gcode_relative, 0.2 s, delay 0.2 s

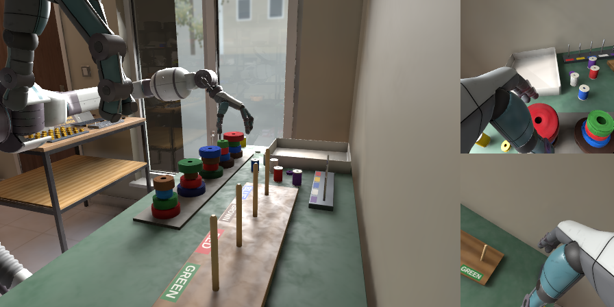R 785 -230 1214, 0 0 -100, 100 0 0, 119, tips 21 -14 152, 30 130 154, 6 130 155. L 653 694 977, 11 -31 -95, -94 -34 0, 97, tips 22 0 154, 30 -117 157, 6 -119 154. Base. Camera 1054 -468 1246, -32 90 -29, 94 33 -1

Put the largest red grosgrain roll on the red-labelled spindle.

T2 G91 G1 X0.2 Y-0.3 Z-1.4 A0.0 B0.0 C0.0 S84.7
T2 M100 (thumb) 0.8 6.8 -0.1
T2 M100 (index) 0.0 7.2 0.0
T2 M100 (middle) 0.0 -2.9 0.0
